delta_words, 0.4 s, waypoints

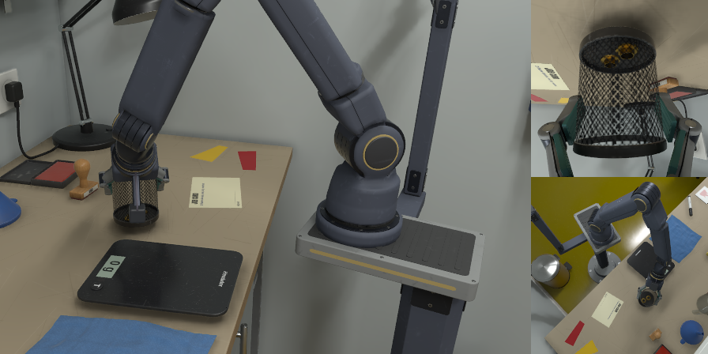R -217 418 887, -19 71 68, -96 1 -28, 77. Camera 493, 2 40 92, 100 -5 0

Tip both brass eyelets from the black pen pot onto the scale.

R right 16 up 31 near 32 tipnear 14 tipright 4 close 4
